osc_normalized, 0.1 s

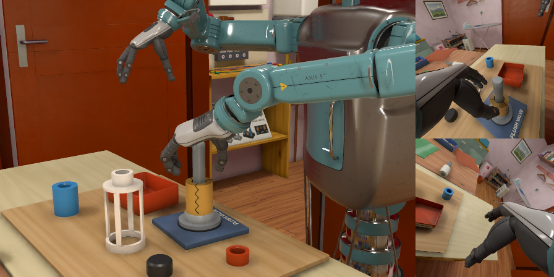R 526 -182 260, 0 0 -100, 100 0 0, 96, tips 15 -12 123, 21 106 124, 4 106 125. L 481 205 151, -12 -48 -87, -97 24 0, 63, tips 15 -8 124, 21 -86 126, 4 -86 125. Base. Camera 670 1128 447, -21 -94 -25, -98 22 -1

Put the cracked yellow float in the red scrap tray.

[0.000, 0.000, 0.000, 0.000, 0.000, 0.000, -1.00, 0.000, 0.000, 0.000, 0.000, 0.000, 0.000, 0.000, 0.000, 0.000, -0.008, -0.022, -0.042, 0.000, 0.000, 0.000, -0.31, 0.000, 0.000, 0.000, 0.000, 0.000, 0.000, 0.000, 0.000, 0.000, 0.000, 0.000, 0.000]
